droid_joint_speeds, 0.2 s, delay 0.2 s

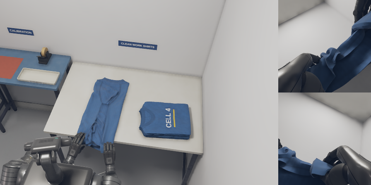R joints 0 12 -33 69 25 53 -13, 455 -86 810, 94 28 -22, 21 6 98, 2, tips 17 43 120, 20 59 123, 4 61 123, -13 62 121, -28 63 109. L joints 37 15 -112 48 -80 -84 156, 497 85 753, 92 -26 -30, -29 9 -95, 96, tips 15 12 123, 21 -108 123, 4 -108 125, -13 -107 121, -28 -104 102. Torso joints 350. Base. Camera -436 -375 2444, 65 6 -76, 14 -99 4

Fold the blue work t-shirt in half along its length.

[-0.02, 0.01, 0.01, 0.03, 0.01, -0.05, -0.01, 1.00, 0.004, 0.007, 0.000, 0.000, -0.011, -0.003, -0.001, -0.006, 0.003, 0.000, -0.010, 0.000, 0.000, -0.005, 0.000, -0.01, -0.11, 0.01, -0.25, -0.02, 0.00, 0.15, 0.00, 0.000, 0.000, 0.000, 0.001, 0.009, 0.004, 0.000, 0.000, 0.000, 0.000, 0.000, 0.000, 0.000, 0.000, 0.000, 0.000, 0.000, 0.000, 0.00]
